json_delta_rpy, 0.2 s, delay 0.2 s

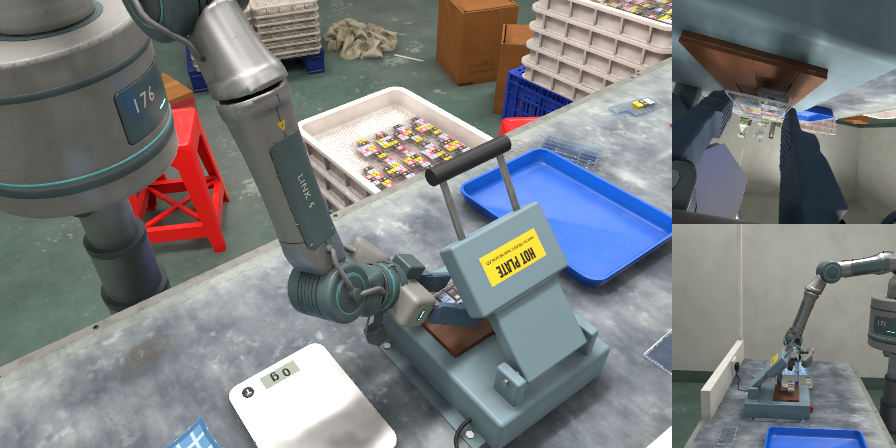R 660 -140 115, 54 64 -55, -72 69 8, 61. Camera 663 -768 762, -19 74 -64, 98 20 -6

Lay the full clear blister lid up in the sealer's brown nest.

{"arm": {"position": {"x": 0.4, "y": -0.4, "z": -4.0}, "rotation": {"roll": 0.0, "pitch": -0.3, "yaw": -0.1}, "grip": 0.59}}
